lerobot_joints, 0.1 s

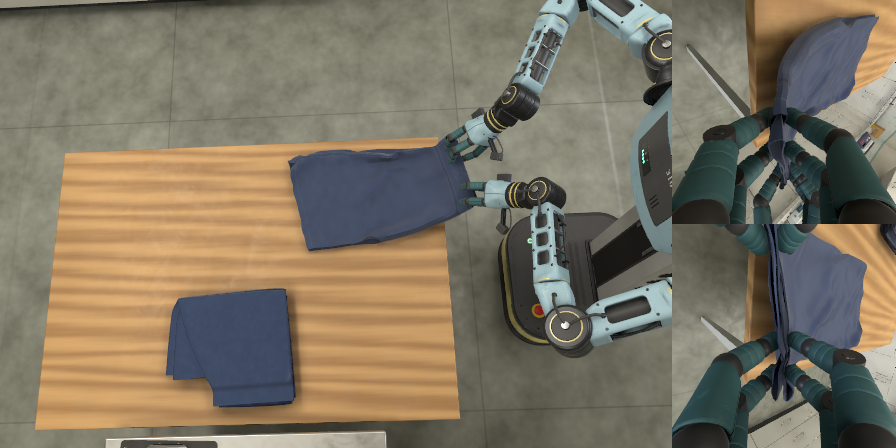R joints 62 65 -87 128 35 -55 66, 482 -174 921, 59 20 -78, 78 12 62, 1, tips 18 -7 132, 19 11 131, -19 8 132, -19 -10 133. L joints 68 20 -97 113 20 -72 -75, 459 -64 921, 65 -29 -70, 76 11 64, 1, tips 18 6 132, 19 -12 133, -19 -11 133, -19 7 132. Torso joints 735. Base. Camera 726 466 2420, 4 -30 -95, -100 3 -5
{"right_j1.pos": 62.3, "right_j2.pos": 65.4, "right_j3.pos": -86.7, "right_j4.pos": 127.6, "right_j5.pos": 34.7, "right_j6.pos": -55.1, "right_j7.pos": 66.1, "right_grip.pos": 1, "right_thumb_x.pos": 18.5, "right_thumb_y.pos": -7.1, "right_thumb_z.pos": 132.3, "right_index_x.pos": 18.6, "right_index_y.pos": 10.6, "right_index_z.pos": 131.5, "right_middle_x.pos": -18.6, "right_middle_y.pos": 7.7, "right_middle_z.pos": 132.2, "right_ring_x.pos": -18.6, "right_ring_y.pos": -9.5, "right_ring_z.pos": 132.9, "left_j1.pos": 67.6, "left_j2.pos": 20.4, "left_j3.pos": -97.5, "left_j4.pos": 112.8, "left_j5.pos": 19.9, "left_j6.pos": -72.4, "left_j7.pos": -75.3, "left_grip.pos": 1, "left_thumb_x.pos": 18.3, "left_thumb_y.pos": 5.5, "left_thumb_z.pos": 132.0, "left_index_x.pos": 18.6, "left_index_y.pos": -12.1, "left_index_z.pos": 132.8, "left_middle_x.pos": -18.6, "left_middle_y.pos": -11.0, "left_middle_z.pos": 133.0, "left_ring_x.pos": -18.6, "left_ring_y.pos": 7.0, "left_ring_z.pos": 131.6, "t1.pos": 734.7, "forward.pos": 0.0, "left.pos": 0.0, "turn_left.pos": 0.0}

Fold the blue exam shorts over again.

{"right_j1.pos": 69.7, "right_j2.pos": 62.9, "right_j3.pos": -86.0, "right_j4.pos": 129.4, "right_j5.pos": 48.0, "right_j6.pos": -64.9, "right_j7.pos": 65.3, "right_grip.pos": 0, "right_thumb_x.pos": 18.4, "right_thumb_y.pos": 12.8, "right_thumb_z.pos": 122.1, "right_index_x.pos": 18.6, "right_index_y.pos": -16.4, "right_index_z.pos": 116.9, "right_middle_x.pos": -18.6, "right_middle_y.pos": -19.4, "right_middle_z.pos": 116.6, "right_ring_x.pos": -18.6, "right_ring_y.pos": 20.0, "right_ring_z.pos": 116.1, "left_j1.pos": 71.1, "left_j2.pos": 24.5, "left_j3.pos": -92.6, "left_j4.pos": 117.3, "left_j5.pos": 33.1, "left_j6.pos": -71.7, "left_j7.pos": -80.3, "left_grip.pos": 0, "left_thumb_x.pos": 18.7, "left_thumb_y.pos": -13.7, "left_thumb_z.pos": 122.0, "left_index_x.pos": 18.6, "left_index_y.pos": 18.0, "left_index_z.pos": 116.4, "left_middle_x.pos": -18.6, "left_middle_y.pos": 18.8, "left_middle_z.pos": 116.0, "left_ring_x.pos": -18.6, "left_ring_y.pos": -18.0, "left_ring_z.pos": 116.6, "t1.pos": 734.0, "forward.pos": 0.2, "left.pos": 0.1, "turn_left.pos": 0.0}
